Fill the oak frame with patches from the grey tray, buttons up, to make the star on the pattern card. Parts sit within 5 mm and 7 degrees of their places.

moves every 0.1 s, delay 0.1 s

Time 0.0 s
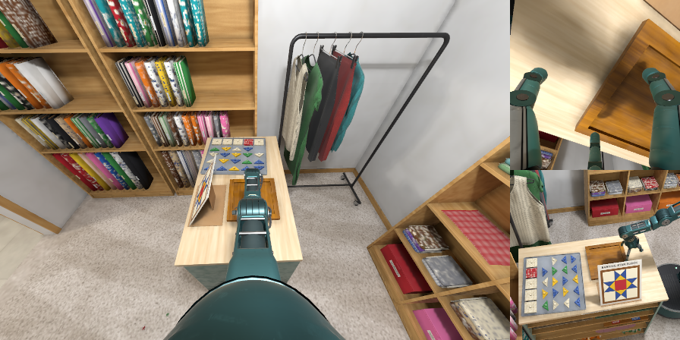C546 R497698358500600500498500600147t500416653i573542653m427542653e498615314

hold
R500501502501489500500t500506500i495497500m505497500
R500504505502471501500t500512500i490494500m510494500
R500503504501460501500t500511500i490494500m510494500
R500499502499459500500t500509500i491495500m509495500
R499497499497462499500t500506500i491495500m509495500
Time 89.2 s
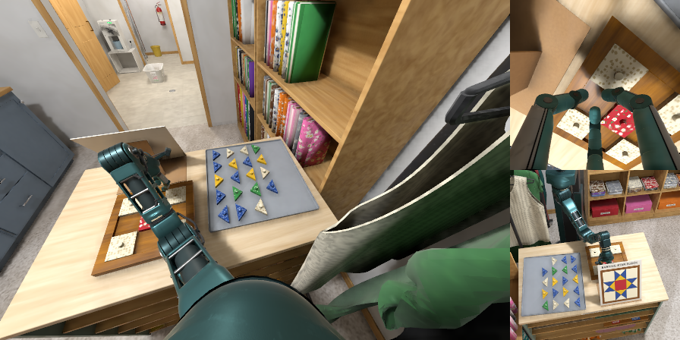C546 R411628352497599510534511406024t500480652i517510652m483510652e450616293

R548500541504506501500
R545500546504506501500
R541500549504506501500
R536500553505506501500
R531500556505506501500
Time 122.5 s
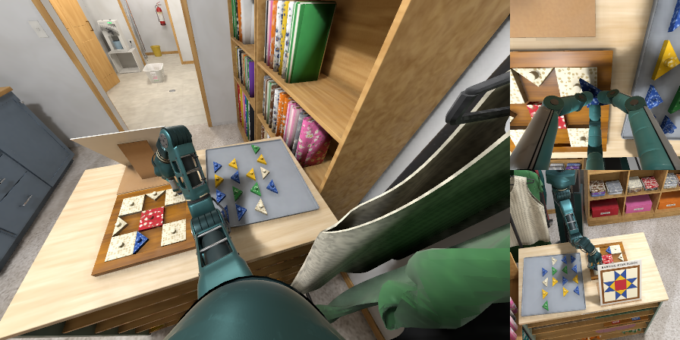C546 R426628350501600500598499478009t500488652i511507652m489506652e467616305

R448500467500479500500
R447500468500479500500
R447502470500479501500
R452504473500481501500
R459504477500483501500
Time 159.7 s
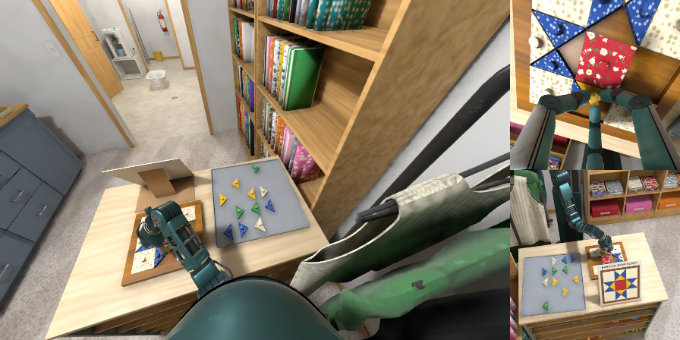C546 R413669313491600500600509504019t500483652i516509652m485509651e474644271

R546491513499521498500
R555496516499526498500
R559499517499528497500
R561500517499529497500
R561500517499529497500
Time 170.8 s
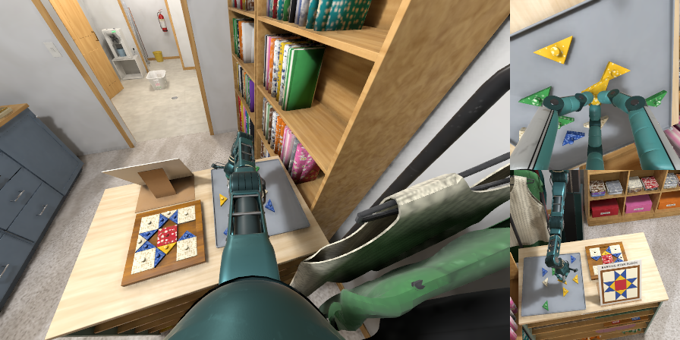C546 R476663385502598518556484581009t500488651i512507651m489507651e491595324

R474495508511457494500
R475497503508457493500
R476498499505457492500
R477499495502456492500
R477501490500456492500
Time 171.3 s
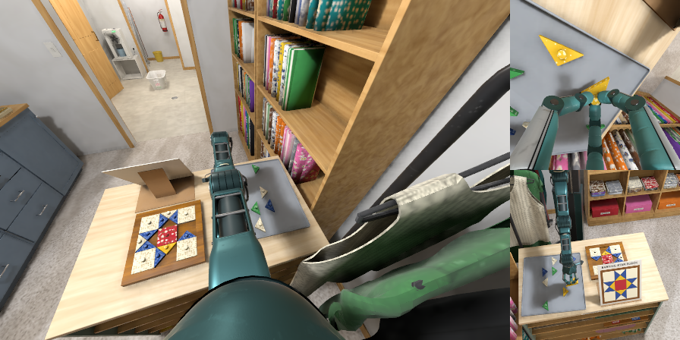C546 R463661388492594532479467592009t500488651i512507651m489507651e479592323

R477502485498456492500
R477503482496457492500
R477503480496457492500
R476502478496457492500
R475502476495458492500
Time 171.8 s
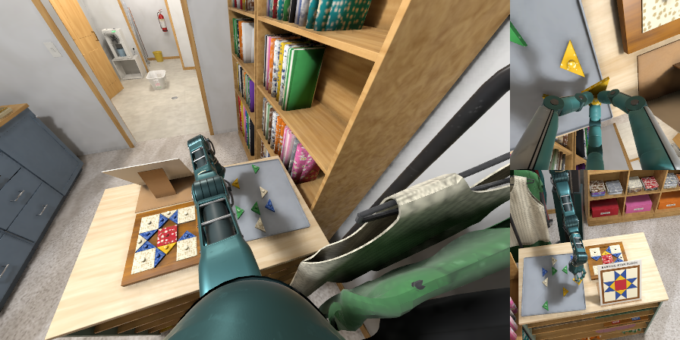C546 R450662380485597517415478547009t500488651i512507651m489507651e469597317

R474501476496460492500
R473502474497461492500
R472503473498463493500
R472504474498465494500
R472504474499466494500
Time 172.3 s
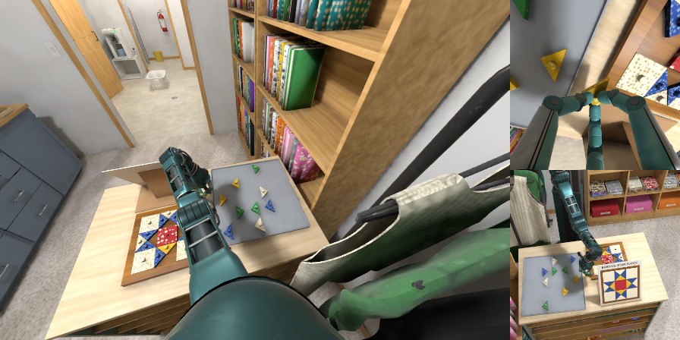C546 R436663366492600502403493477009t500488651i512507651m489507651e459609306

R473503475500467496500
R473503476500469497500
R474502477500471498500
R474502478501473499500
R476502479501474500500
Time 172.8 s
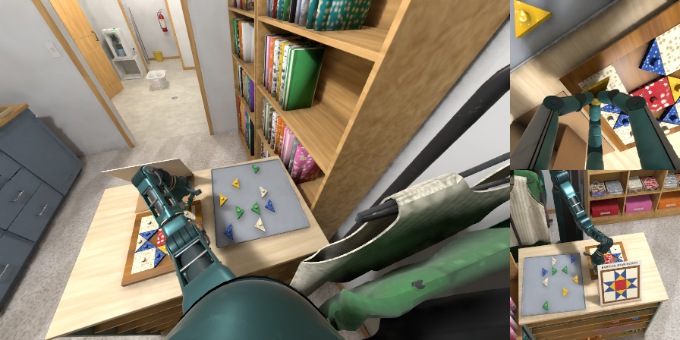C546 R422664353500600499432499426009t500488651i512507651m489507651e453619293

R477502481500476500500
R479502483500478501500
R481503484500479501500
R483504486500480501500
R485504488500481501500
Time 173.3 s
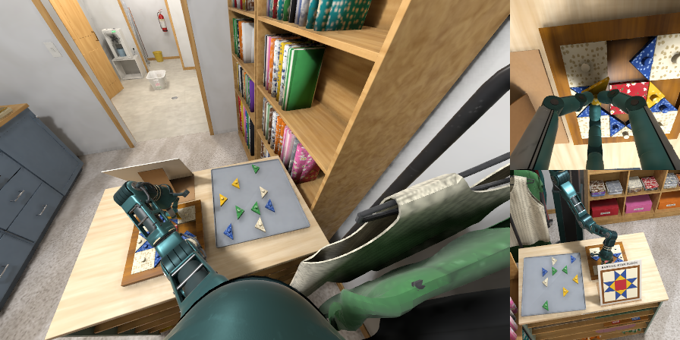C546 R410666343501600500471500404009t500488651i512507651m489507651e452625284

R487504490500482501500
R490504492500484500500
R495502495500491500500
hold
R500500500
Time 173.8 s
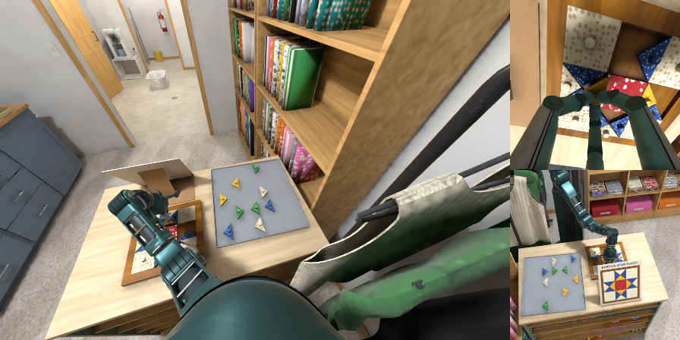C546 R404668338500600500499500400009t500488651i512507651m489507651e453628281

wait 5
R501500500
hold
hold
hold
R500506500
R499512500
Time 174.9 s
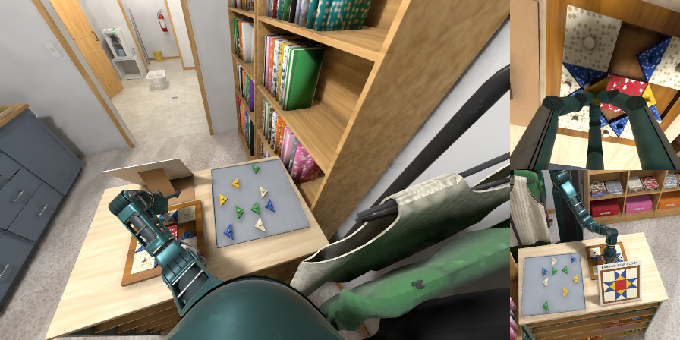C546 R404668338500600500499500400009t500488651i512507651m489507651e453628281

R500514500
R500512500
R500509500
R500506500
hold
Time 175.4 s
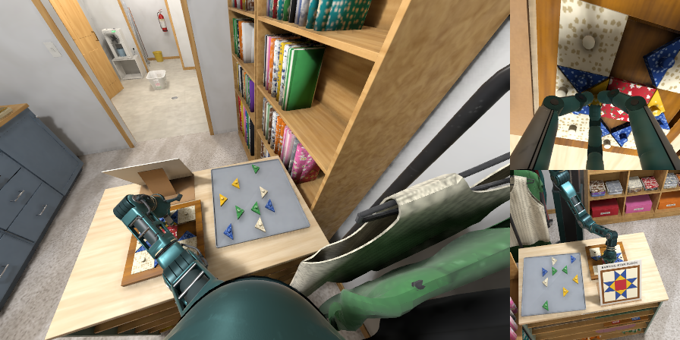C546 R404674338500600500499500400009t500488651i512507651m489507651e454629280

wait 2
R500501499t500505498i493496497m507496497
Rt500501500i499500500m501500500
R500500500t500499500i501500500m499500500
R500500500t500498500i501501500m499501500
R500497500t500498499i502501499m498501499
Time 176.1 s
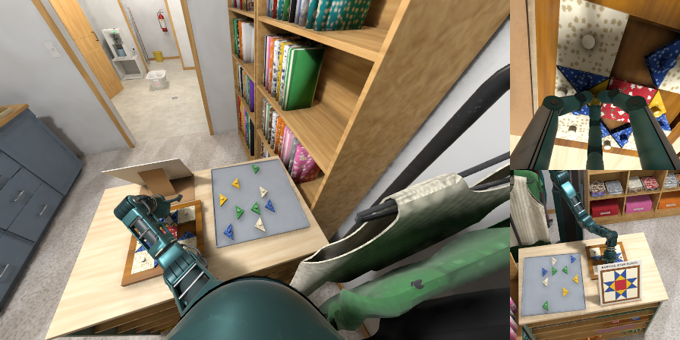C546 R403674338500600500499500400011t500487652i513507652m488507652e454630280

R501492500t500497500i502501500m498501500
R503487502t500497500i503502500m497502500
R507484504500502500500t500497500
R517483511500506500500t500497500
R529486518500509500500t500498501m498501501
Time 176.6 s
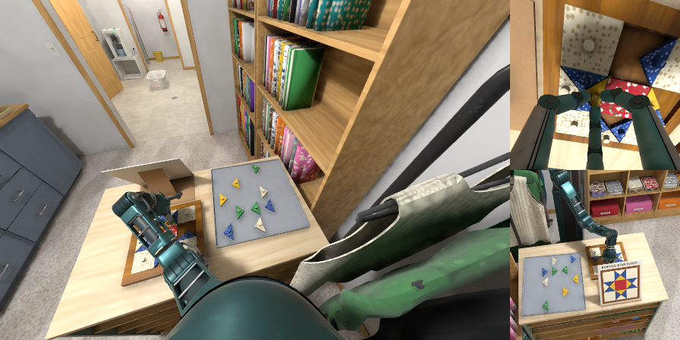C546 R405669339500600500498500400019t500483652i516509652m484509652e454629281

R541492526500513500500t500498501i501501501
R550496531499516500500
R554498533499517500500
R555500533500517499500
R554504533500517499500
